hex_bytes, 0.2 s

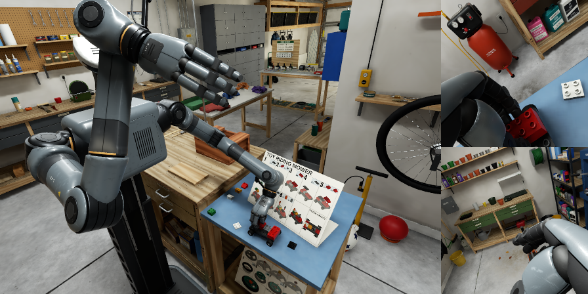R -11 79 434, 74 57 35, 42 1 -91, 96, tips 17 -13 122, 29 106 123, 6 107 125, -18 107 121. L 120 806 780, -2 100 1, 63 1 77, 25, tips 17 -24 123, 25 -66 125, 6 -66 124, -14 -43 56. Base. Camera 1687, -3 46 89, 100 7 0

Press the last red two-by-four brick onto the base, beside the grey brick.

8008008008008008000008008008008008008008008008008008008007F57FC8097EA81881CE47800800800800800800800800800800800800800800800
